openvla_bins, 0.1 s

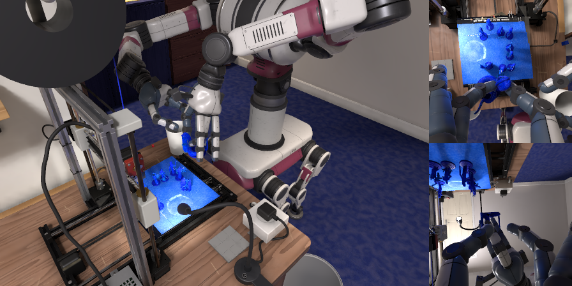R -98 -58 812, 66 71 -26, 69 -43 58, 19, tips 0 -19 145, 23 103 129, 0 18 147, -23 103 129. L -62 -12 750, -33 85 41, -54 -53 66, 8, tips 0 14 144, 23 -86 142, 0 -12 146, -23 -87 142. Camera 1395, 0 -80 -60

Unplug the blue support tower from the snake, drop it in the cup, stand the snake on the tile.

131 132 128 128 128 128 39 128 128 128 128 128 128 128 128 128 128 128 128 134 125 132 128 143 140 0 128 128 128 128 128 128 128 128 128 128 128 128
